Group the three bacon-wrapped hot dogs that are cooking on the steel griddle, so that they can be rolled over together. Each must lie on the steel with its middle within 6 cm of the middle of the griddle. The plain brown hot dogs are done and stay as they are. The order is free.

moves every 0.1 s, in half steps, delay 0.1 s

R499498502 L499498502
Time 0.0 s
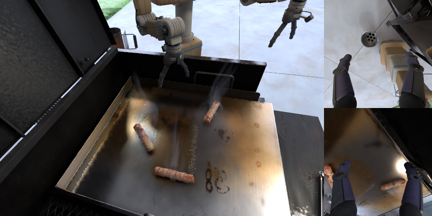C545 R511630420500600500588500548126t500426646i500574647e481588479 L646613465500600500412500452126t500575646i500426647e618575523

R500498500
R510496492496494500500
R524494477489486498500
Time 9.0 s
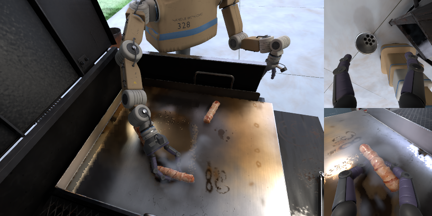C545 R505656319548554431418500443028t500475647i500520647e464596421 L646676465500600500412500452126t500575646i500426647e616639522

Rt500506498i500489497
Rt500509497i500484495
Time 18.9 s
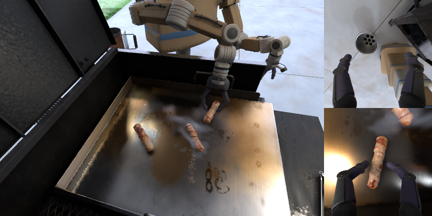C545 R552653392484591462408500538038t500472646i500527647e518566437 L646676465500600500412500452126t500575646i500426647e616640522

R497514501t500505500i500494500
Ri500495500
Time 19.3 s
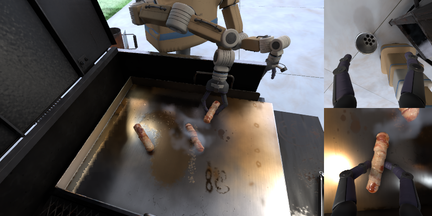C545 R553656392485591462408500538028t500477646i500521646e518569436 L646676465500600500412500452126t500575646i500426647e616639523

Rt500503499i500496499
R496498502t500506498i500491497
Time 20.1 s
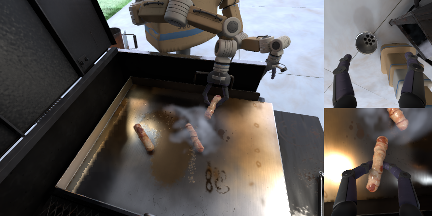C545 R552643392485591462407501538016t500482645i500515645e516562437 L646676465500600500412500452126t500575646i500426647e616640522

R496476502t500504499
Ri500495498
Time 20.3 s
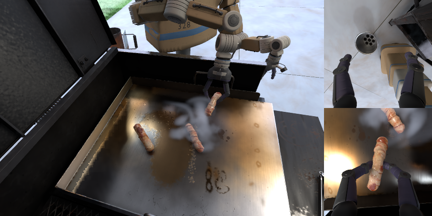C545 R552639392485592463407500538015t500483645i500515646e516559437 L646676465500600500412500452126t500575646i500426647e616640523

Rt500502500i500497499
hold
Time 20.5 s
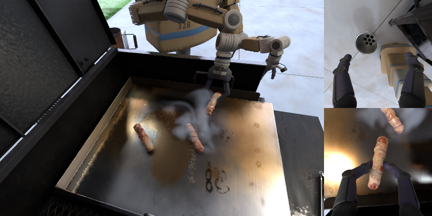C545 R552639392485592463407500538015t500483645i500515646e516559438 L646676465500600500412500452126t500575646i500426647e616640522

R496496502t500501500i500499500
hold
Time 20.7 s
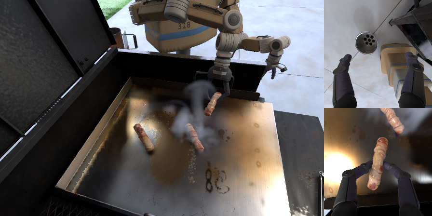C545 R552639392485592463407500538017t500482646i500515646e516559438 L646676465500600500412500452126t500575646i500426647e616640522

R494496498500498500500i500499500
R484498492502492497500t500501500
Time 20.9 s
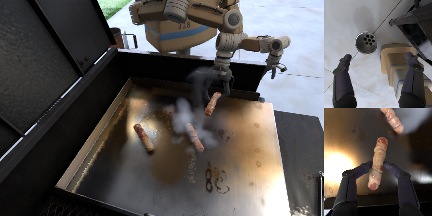C545 R552639392485592463407500538018t500482646i500517647e516559438 L646676465500600500412500452126t500575646i500426647e616640523

R466498478505484492500
R444496457508472484500
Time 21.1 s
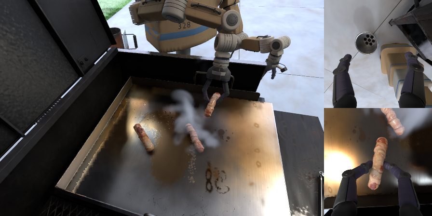C545 R551639391488592463406501534019t500481646i500517647e514558436 L646676465500600500412500452126t500575646i500426647e616640522

R427496436508460477500
R417498425507454474500
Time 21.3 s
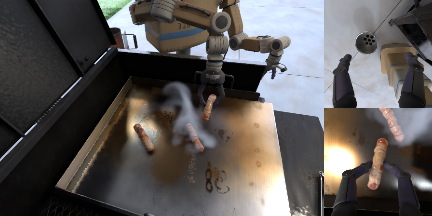C545 R545639385497594465403506524019t500481646i500517647e504556431 L646676465500600500412500452126t500575646i500426647e616640522

R414498423504452472500
R413496420501450472500
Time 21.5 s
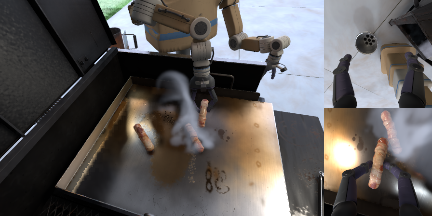C545 R537640377512594468401515508019t500481646i500517647e488555425 L646676465500600500412500452126t500575646i500426647e616640523

R415498421498450470500
R419502422495452471500
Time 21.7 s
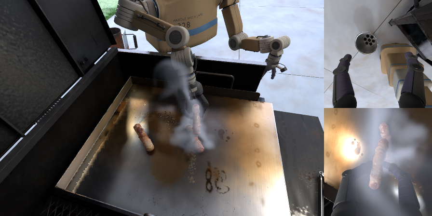C545 R529639369526592472403524491019t500481646i500517647e472557423 L646676465500600500412500452126t500575646i500426647e616640523

R426510431491458473500
R450520449492470478500i500498499
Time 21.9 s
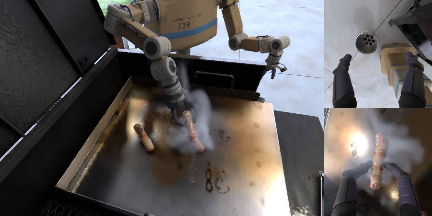C545 R521640361540588476409534475019t500481646i500517647e462561422 L645676465500600500412500452126t500575646i500426647e616640523

R473536471493482486500
R495550490495490492500
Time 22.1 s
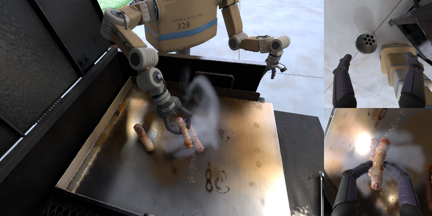C545 R516643356548585478415539465019t500481646i500517647e458566422 L645676465500600500412500452126t500575646i500426647e616639522

R506550502
R510536507
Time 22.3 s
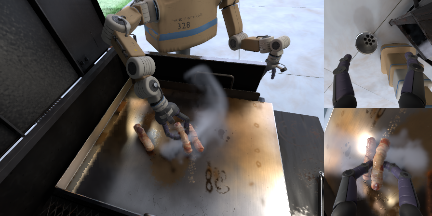C545 R516649355551584478417541462020t500481646i500518647e457570421 L646676465500600500412500452126t500575646i500426647e616639522

R507522507i500498500
Rt500498500i500502500
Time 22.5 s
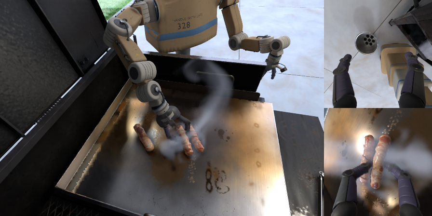C545 R517653355551583478417541462020t500481646i500518647e458573421 L646676465500600500412500452126t500575646i500426647e616640522

Rt500493500i500507500
R501492503t500491500i500509500
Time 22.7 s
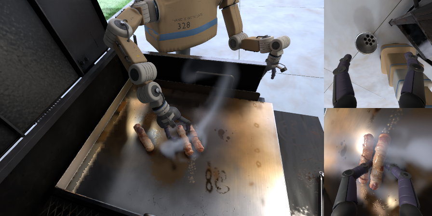C545 R517653355551583478417541463022t500480646i500519647e458574421 L646676465500600500412500452126t500575646i500426647e616640523

Ri500508499
Ri500504500
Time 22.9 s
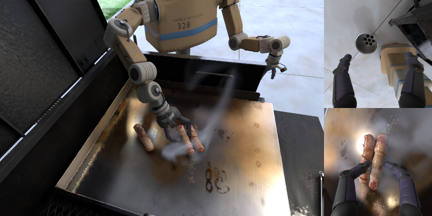C545 R517653355551583478417541463034t500474646i500525647e458573421 L646676465500600500412500452126t500575646i500426647e616640523

hold
hold
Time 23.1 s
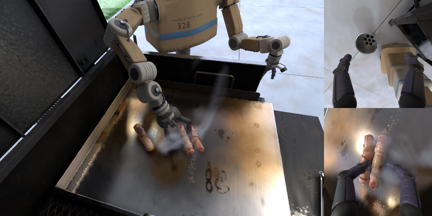C545 R517653355551583478417541463038t500472646i500527647e458573421 L646676465500600500412500452126t500575646i500426647e616640523

hold
hold
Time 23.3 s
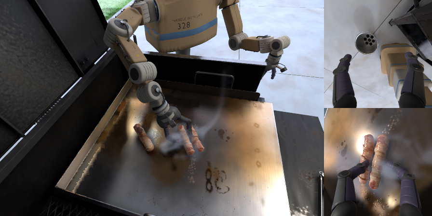C545 R517653355551583478417541463038t500472646i500527647e458573421 L646676465500600500412500452126t500575646i500426647e616639523

R501496506
R504494505
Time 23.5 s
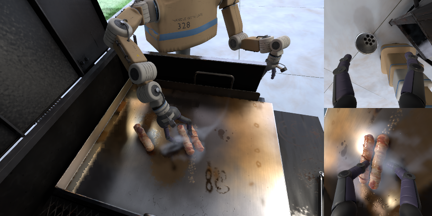C545 R517653355551583478417541463038t500472646i500527647e458573421 L646676465500600500412500452126t500575646i500426647e616639523

hold
hold
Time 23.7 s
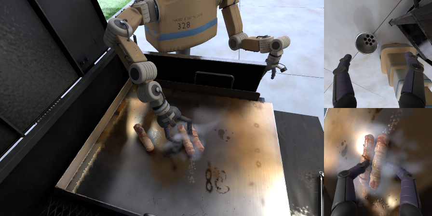C545 R518653355551583478417541463038t500472646i500527647e458573421 L646676465500600500412500452126t500575646i500426647e616639523

hold
R496484507
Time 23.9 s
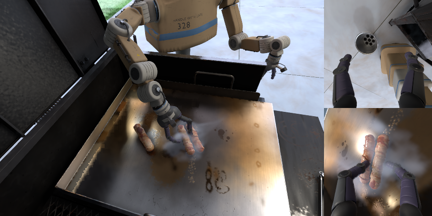C545 R518653355551583478417541463038t500472646i500527647e459573421 L646676465500600500412500452126t500575646i500426647e616639522

R490468505499500502500
R477450502
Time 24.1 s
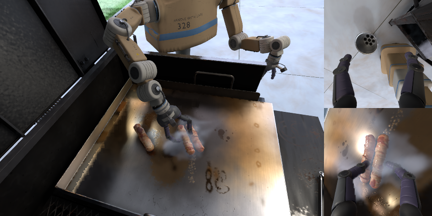C545 R517651356550583478417541463038t500472646i500527647e458573421 L646676465500600500412500452126t500575646i500426647e616640522

R468442498500498504500t500497500i500503500
R446452503500496514500e492478505
